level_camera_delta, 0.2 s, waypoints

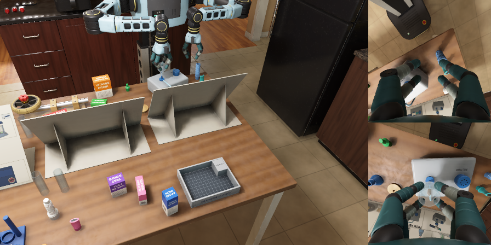R -93 707 1229, -2 100 1, 80 1 60, 18, tips 19 -18 130, 19 17 131, -19 16 130, -19 -17 131. L 69 720 1381, 0 100 0, 99 0 -13, 34, tips 19 25 131, 19 -25 131, -19 -25 131, -19 25 130. Base. Camera 1731, 2 66 75, 100 -3 0

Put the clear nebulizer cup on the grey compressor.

R500509500499500500485t500512495i500479491m500481491r500521491 L500500500500500500501t499501500i500500500m500500500r500500500 B500500500
